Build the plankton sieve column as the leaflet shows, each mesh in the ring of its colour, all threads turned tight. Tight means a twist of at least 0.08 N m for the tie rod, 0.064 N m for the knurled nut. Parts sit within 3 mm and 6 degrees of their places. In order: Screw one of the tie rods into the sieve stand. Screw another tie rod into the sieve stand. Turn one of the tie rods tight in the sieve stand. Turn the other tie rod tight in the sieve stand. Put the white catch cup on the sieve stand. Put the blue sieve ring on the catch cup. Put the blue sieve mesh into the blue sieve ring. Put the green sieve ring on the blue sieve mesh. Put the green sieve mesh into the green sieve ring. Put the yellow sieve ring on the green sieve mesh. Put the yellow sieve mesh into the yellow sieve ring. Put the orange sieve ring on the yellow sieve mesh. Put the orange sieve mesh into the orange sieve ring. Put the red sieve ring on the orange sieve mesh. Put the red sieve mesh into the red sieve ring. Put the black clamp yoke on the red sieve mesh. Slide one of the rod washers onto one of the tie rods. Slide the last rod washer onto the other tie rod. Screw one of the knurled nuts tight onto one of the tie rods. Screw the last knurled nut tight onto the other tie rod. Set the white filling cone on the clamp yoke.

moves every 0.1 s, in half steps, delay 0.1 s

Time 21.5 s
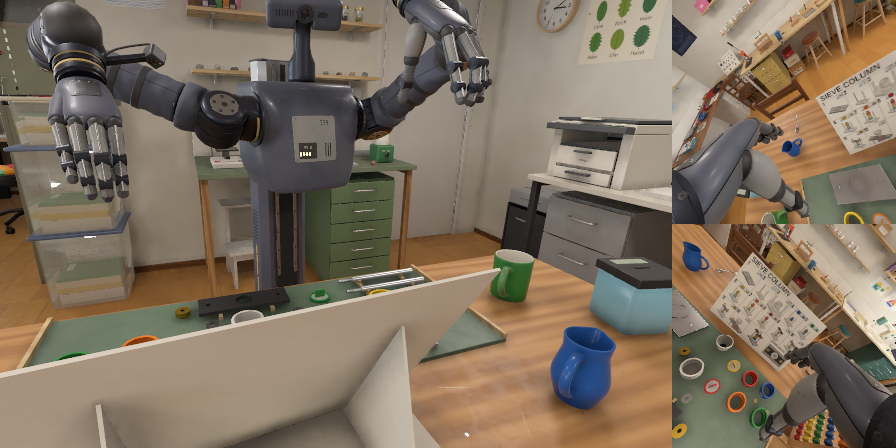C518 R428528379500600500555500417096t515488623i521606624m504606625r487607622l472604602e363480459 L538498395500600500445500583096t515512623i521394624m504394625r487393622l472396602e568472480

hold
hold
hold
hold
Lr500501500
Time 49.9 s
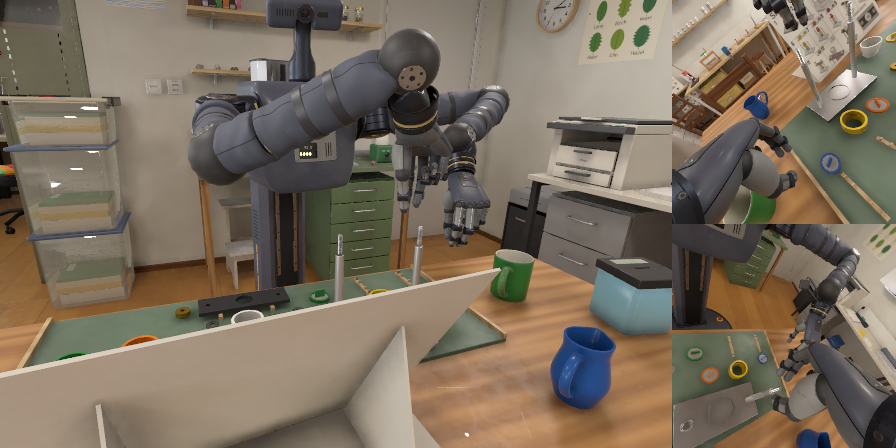C518 R536540400500600501538499593026t515526624i524567625m506567625r490540566l478539559e463520401 L566567443494600499491500600027t515474624i523432625m507432625r490460566l479461560e611499532

R526560505498474500500e536510513 L496500511500508490500
R512572502498486500500 L497500506501504494500
R502570498 L497500504
R498552500 L498500502
R498532500 L500500502500500500500
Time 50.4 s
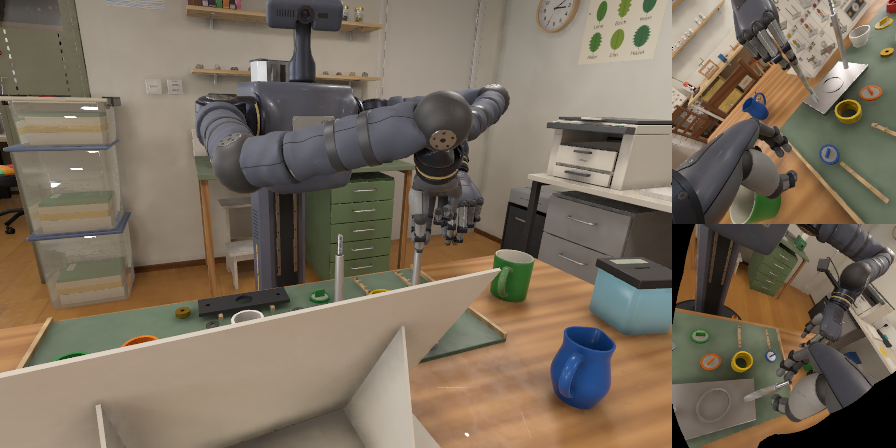C518 R539556400500600500526500597026t515526624i524567625m506567625r490540566l478539559e467525403 L565567444499600500495500600027t515474624i523432625m507432625r490460566l479461560e611498532

R500520502
R500512500
R500506500
hold
hold
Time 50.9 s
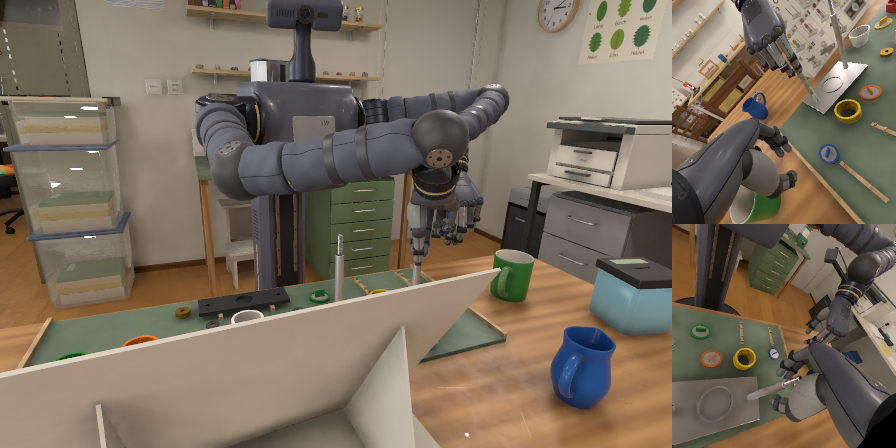C518 R539560401500600500526500597026t515526624i524567625m506567625r490540566l478539559e466528403 L565567445499600500495500600027t515474624i523432625m507432625r490460566l479461560e611498532

R498498500t500502500i500499500m500499500
R498498498502502500500t500510500i500490500m500491500
Rt501504500i500498500m500498500r500500499
R500500500500502500500t501514496i499493498m500494498r500500497l500500498
Rt500504500i500496500m500495500r499500500l501500500
R500500500500502500500t500496501i500497501m500497501r500500501
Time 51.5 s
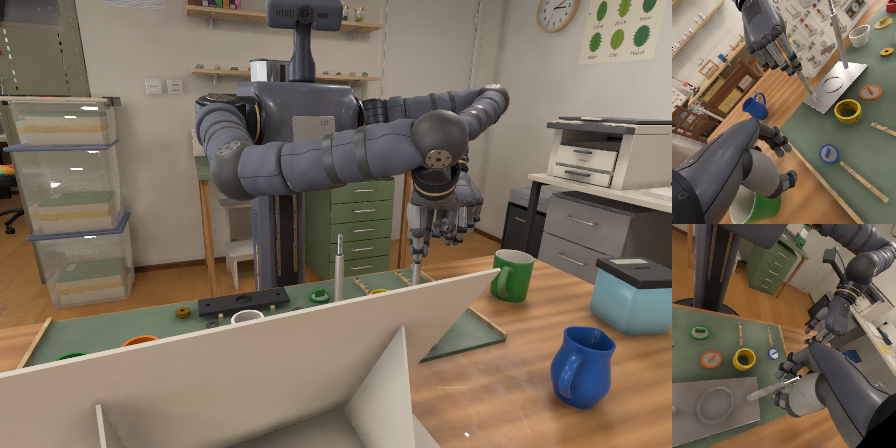C518 R539560400500600500527500596013t515534624i523561625m506562624r490540565l478539559e466528403 L565567444499600500495500600027t515474624i523432625m507432625r490460566l479461560e611498532

R500498502500504500500i500503501m500497501l500500501
R500500500500504500500t501511496i499497498m500497498r500500499l500500499
R500500498500510500500t502525491i498488496m499490495r500500497l500500497
R500500500500524500500t503530487i498485494m499487493
R500498502500558500500t502520492i498489496m499491495r500500497l501501497
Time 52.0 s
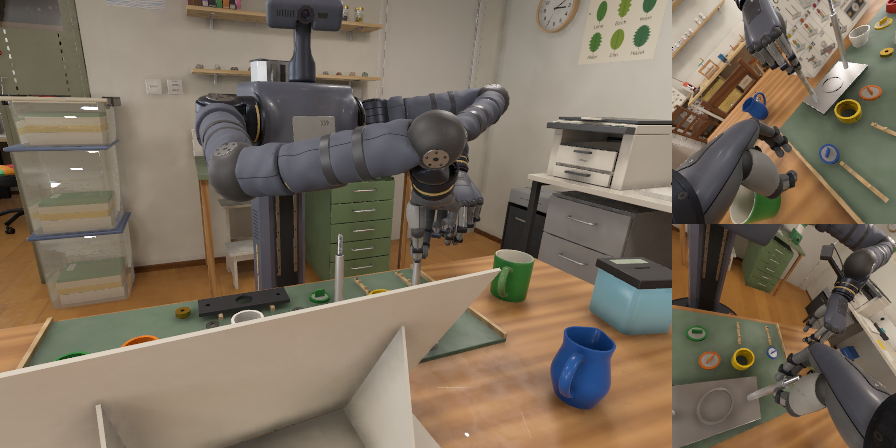C518 R539560400499600500535500594005t515537623i523558625m506557624r490540564l479539557e463529402 L565567444499600500495500600027t515474624i523432625m507432625r490460566l479461560e611498532

R500498502500590500500t502518494i498491497m500493497r500500497e414524484
R500498502500602498500t502517494i498492497r500500497l501501498
R500500500500604498500t502515495m500495498r500500497l500500498
R500500502500602500500l500500498
R502500502500598500500r500501497l500500498
